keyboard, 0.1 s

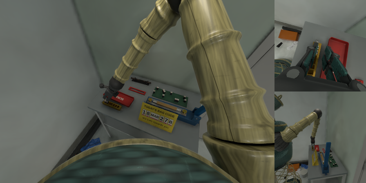R -221 642 499, -45 86 23, 44 0 90, 23. Base. Head -2 49. Camera 730, 0 76 65, 100 0 0

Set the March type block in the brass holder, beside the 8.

> d23 r2 w6 e3
